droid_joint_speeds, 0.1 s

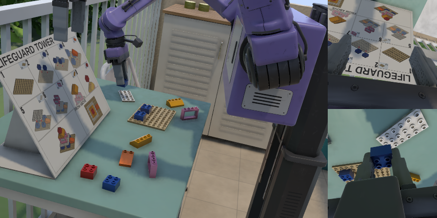R joints 123 34 34 97 -27 -78 63, 470 -223 81, -27 3 -96, -11 -99 0, 30. L joints 157 8 18 88 10 -87 44, 521 181 324, 0 0 -100, 0 100 0, 94. Torso joints 689. Base. Camera 233 955 515, 5 -91 -40, -98 -12 14

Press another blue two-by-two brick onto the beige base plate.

[0.36, 0.06, -0.15, 0.90, -0.33, 0.42, 0.54, 0.78, 0.00, 0.00, 0.00, -0.01, 0.01, -0.01, 0.00, 0.00, -0.003, 0.000, 0.000, 0.00]
